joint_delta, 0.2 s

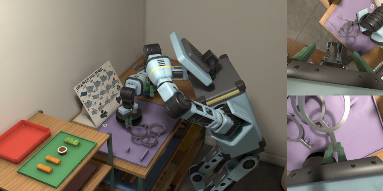R joints 111 19 -84 84 85 -94 -62, 543 -69 941, 1 0 -100, 81 59 0, 13. L joints 147 19 -76 84 -60 115 -104, 425 76 1266, 0 0 -100, 0 -100 0, 110. Torso joints 420. Base. Camera 573 1596 2193, -6 -84 -54, -100 7 0

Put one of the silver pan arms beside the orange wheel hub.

R505581514569517482586487 B500500500
